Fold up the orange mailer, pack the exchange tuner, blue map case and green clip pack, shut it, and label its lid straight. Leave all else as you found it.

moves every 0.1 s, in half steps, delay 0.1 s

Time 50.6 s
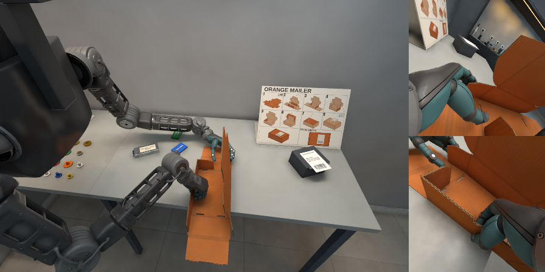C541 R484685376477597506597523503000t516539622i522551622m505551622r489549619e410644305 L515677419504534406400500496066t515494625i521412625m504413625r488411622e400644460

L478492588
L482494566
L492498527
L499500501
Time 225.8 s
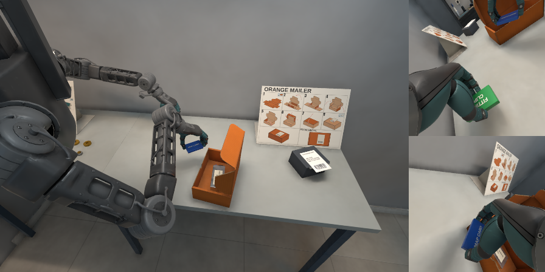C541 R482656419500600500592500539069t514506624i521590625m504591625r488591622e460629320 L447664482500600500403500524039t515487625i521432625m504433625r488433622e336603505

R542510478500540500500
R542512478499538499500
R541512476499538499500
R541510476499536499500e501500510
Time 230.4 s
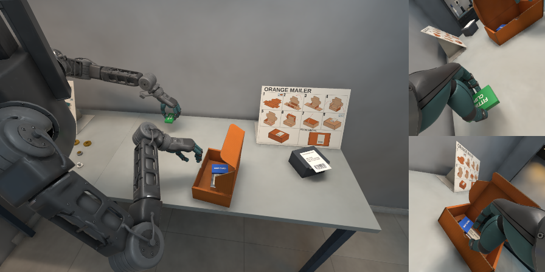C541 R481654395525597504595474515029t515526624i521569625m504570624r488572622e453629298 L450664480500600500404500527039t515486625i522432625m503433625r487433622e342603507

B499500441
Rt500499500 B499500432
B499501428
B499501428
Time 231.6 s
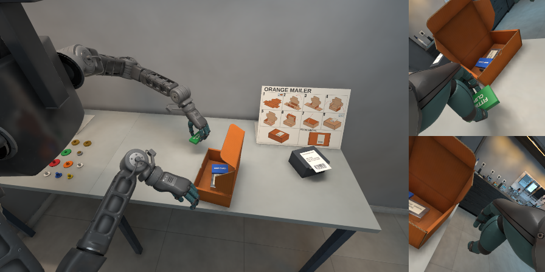C541 R480654350525597494594474476035t515522624i521571625m504572625r488572622e416629273 L485664440500600500423500563039t515486625i522432625m503433625r487433622e395603508

hold
hold
hold
R510492493514500501500 L510486472500498500500
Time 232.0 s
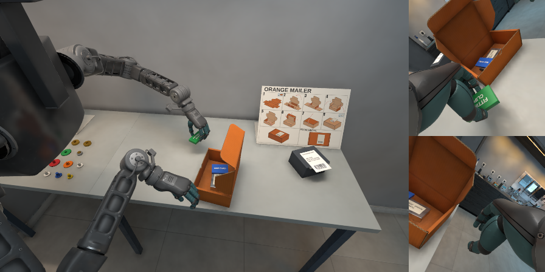C541 R480654350525597494594474476035t515522624i521571625m504572625r488572622e417629273 L485664440500600500422500563039t515486625i522432625m503433625r487433622e395603508

R522484488528498501500 L521474443500494500500
R528480480535498500500 L527468426500492500500
R526480481537498501500 L525468430500492500500
R526482487537498501500 L524470434500494500500
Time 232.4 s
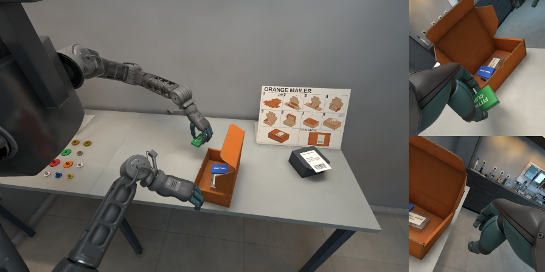C541 R485651347524596516594481472035t515522624i521571625m504572625r488572622e412626264 L490658427500600500419500559039t515486625i522432625m503433625r487433622e402611501

R527482485537498501500 L523474430500492500500
R529482484535498500500e480474458 L521480426500490500500
R532482487535498500500 L519488423500486500500
R539482492535498500500 L513500423500484500500
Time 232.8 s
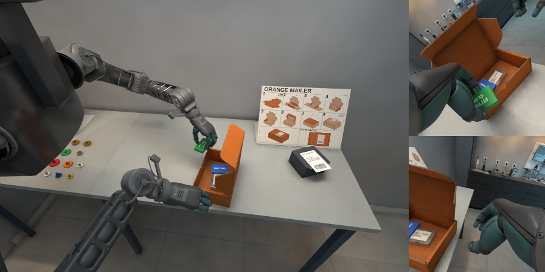C541 R491647346524588540595489469035t515522624i521571625m504572625r488572622e408621257 L494654412500600500415499553039t515486625i522432625m503433625r487433621e412620490

R547484495537498501500 L509510424499480499500t499482497i499508498m501506498r501501500
R562484505535498500500 L504518422499478499500
R579486514533498500500 L503520424500478500500
R591486525530498500500e541508533 L504522425500478500500
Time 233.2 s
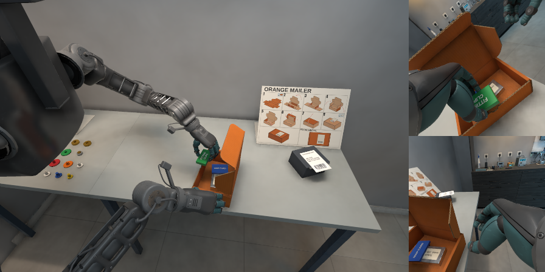C541 R501643347523577560595496469035t515522624i521571625m504572625r488572622e407620255 L495657397500600500409500541039t515486624i521432625m504433625r488433622e416626479

R589488529527500500500e548506537 L504520431500480500500
R556492519516500499500e530504527 L500512453500488500500
R520498506506500500500
R501500501 L499502501
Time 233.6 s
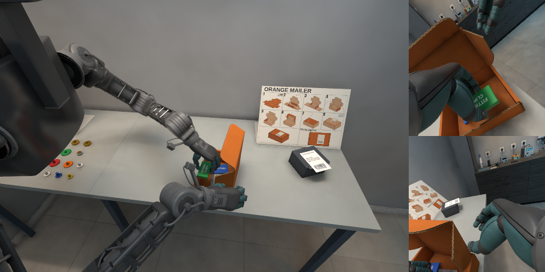C541 R516640351522567571595501470035t515522624i521571625m504572625r488572622e416621262 L495660385500600500405500530039t515486624i521432625m504433625r488433622e420631466

hold
L507502499
L534514490
L562532481500498500500
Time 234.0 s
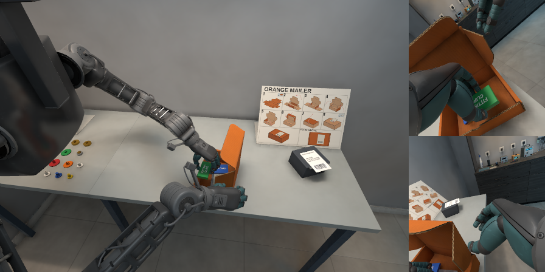C541 R516641351522567571595501470035t515522624i521571625m504572625r488572622e416621262 L498661385500600500405500531039t515486624i521432625m504433625r488433622e421631464

L559552481
L540562487
L520560495
L509548498t500486499i500506499m500505499r500501500
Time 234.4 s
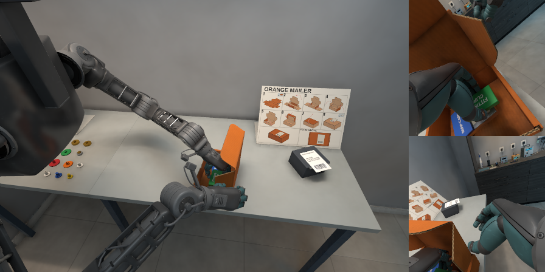C541 R516641351522567571595501470035t515522624i521571625m504572625r488572622e416621262 L507673382499600500405499530039t515486624i521432625m504433625r488433622e424632458

L503534500t500495500i500502500m500502500
L501526501t500501500i500499500m500499500r500499500
Lt500503500i500497500m500497500r500497500
L500504500t500505500i500495500m500495500r500494500
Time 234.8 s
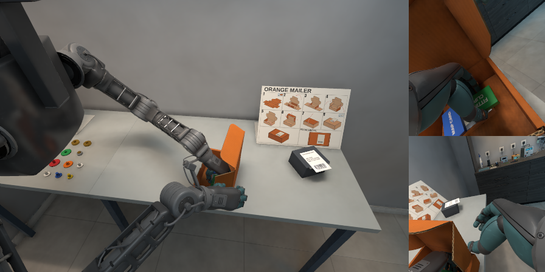C541 R516641351522567571595501470035t515522624i521571625m504572625r488572622e416621262 L508678382500600500405500530043t515489625i521430626m504431625r488432622e423633457

Lt500509500i500484500m500484500r500484500
Lt500505500i500487500m500487500r500487500
Lt500499500r500490499
Lt500496500
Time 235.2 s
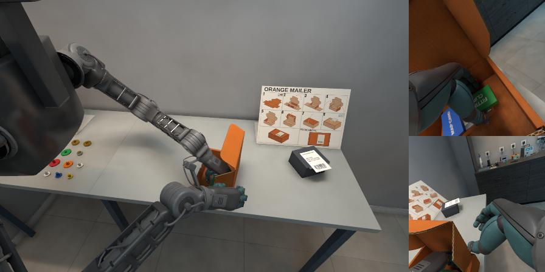C541 R516641351522567571595501470035t515522624i521571625m504572625r488572622e416621262 L508678382500600500405500530063t515494625i521416626m504417625r488417622e423633457

Lt500496500
Lm500499500
L500492500
L497456500
L491418502e516484518
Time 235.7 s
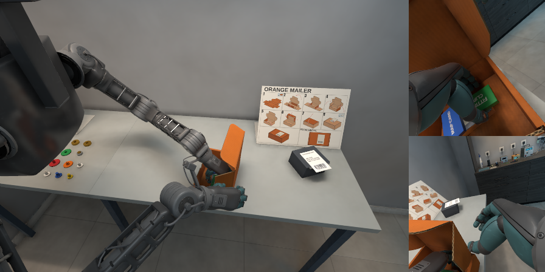C541 R516641351522567571595501470035t515522624i521571625m504572625r488572622e416621262 L507678382500600500405500530059t515491625i521416626m504416625r488415621e423633457

L466412510
L437432523t500495500i500505500m500506500r500506500
L422464545497500503500t500489500i500511500m500512500r500512500
L428484569493500504500i500511500r500512500
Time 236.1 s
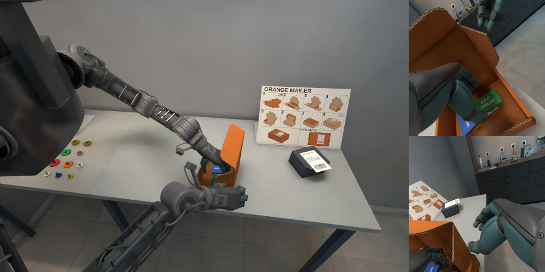C541 R516641351522567571595501470035t515522624i521571625m504572625r488572622e416622262 L498661385500600499405500530054t515488625i521419626m504419626r488418621e420631467

L439496587490500504500t500496500i500506500m500505500r500505500
L450498596487500504500t500497500i500503500m500502500r500503500
L466496602483500505500t500499499i500503499r500501500
L487488604479500506500t500493499i500505499m500503499
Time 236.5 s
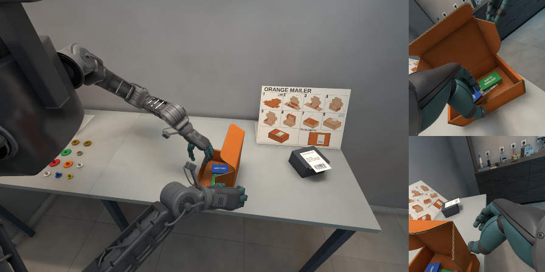C541 R516641351522567571595501470035t515522624i521571625m504572625r488572622e416622262 L487660401498600493405500530039t515481625i521427626m504427625r488427621e408629481

L523478599477500508500t500497500i500502500m500501500
L555470588473500509500t500493499i500503499m500502499
L575464578470500509500t500501500i500498500m500499500
L579464574470498509500
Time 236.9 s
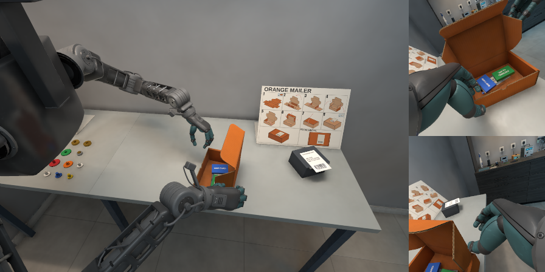C541 R516641351522567571595501470035t515522624i521571625m504572625r488572622e416622262 L493655422492596473405500530029t515475624i521432625m504429625r488428621e402617497

L578466572470498509500
L575466572470500509500
L577466571470500509500
L578468567470500509500
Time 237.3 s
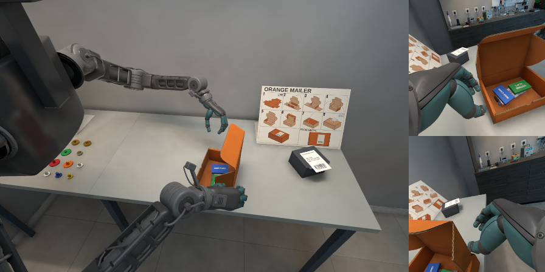C541 R516641351522567571595501469035t515522624i521571625m504572625r488572622e416622262 L509647437485587453405500530033t515477624i521429625m504428625r488428621e410615495

L585472541470500509500
L587476509471500507500
L576486462476500506500
L564498427483498505500
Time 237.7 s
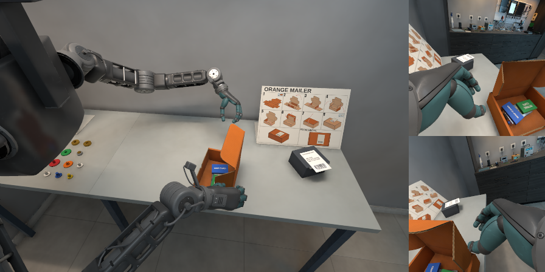C541 R516641351522567571595501469035t515522624i521571625m504572625r488572622e416622262 L525641443480576438405500530033t515477624i521429625m504428625r488428621e423614487

L554506409488498505500
L549504411490498504500
L532500443
hold
